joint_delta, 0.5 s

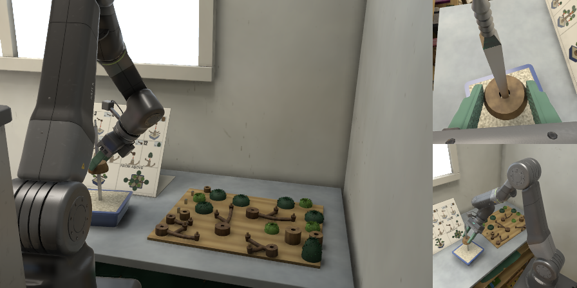R joints 4 36 90 52 58 69, 534 80 166, 16 66 -73, 97 -24 0, 50. Torso joints 465. Base. Camera -518 -308 555, 95 5 -29, 6 -100 2

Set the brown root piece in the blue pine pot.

R508602509560440385494 B500500500
